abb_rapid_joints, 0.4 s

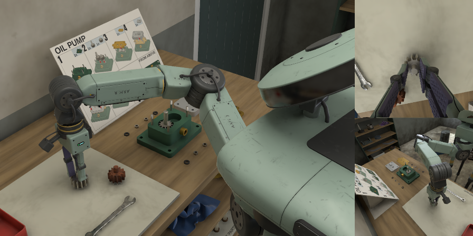R joints 27 111 -80 98 -67 96 -14, 667 211 62, 0 0 -100, 100 -4 0, 23. Torso joints 581. Base. Camera -154 598 848, 61 -55 -57, -67 -75 1
MoveAbsJ [27.4,111.2,-80.0,98.3,-67.4,96.3,-13.8], vmax, fine, tool0;
g_MoveTo 23.3;
Set_torso [581.1];
Set_base [0.0,0.0,0.0];

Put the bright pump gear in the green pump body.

MoveAbsJ [27.4,111.2,-79.9,98.2,-67.3,96.4,-13.8], vmax, fine, tool0;
g_MoveTo 0.0;
Set_base [-0.1,0.0,0.0];
